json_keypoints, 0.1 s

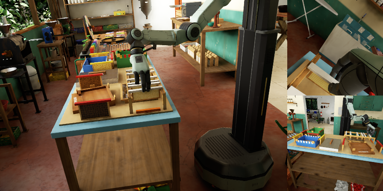R 720 277 975, 0 0 -100, 13 99 0, 13, tips 20 42 149, 30 74 150, 8 74 150, -13 49 71. Base. Camera 954 1318 1403, -19 -89 -40, -97 24 -8
{"arm": {"points": [720.1, 276.7, 1095.0, 717.8, 260.1, 975.0, 722.2, 293.1, 975.0], "thumb": [19.8, 41.6, 148.5], "index": [30.3, 74.0, 149.6], "middle": [8.3, 73.9, 149.7], "ring": [-13.2, 49.2, 70.5]}, "base": [0.0, 0.0, 0.000]}

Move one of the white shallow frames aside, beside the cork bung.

{"arm": {"points": [721.0, 276.2, 1110.7, 719.7, 266.1, 990.7, 722.3, 286.2, 990.7], "thumb": [20.9, 56.5, 143.5], "index": [29.3, 66.7, 147.7], "middle": [7.3, 66.3, 146.7], "ring": [-13.2, 49.8, 68.4]}}
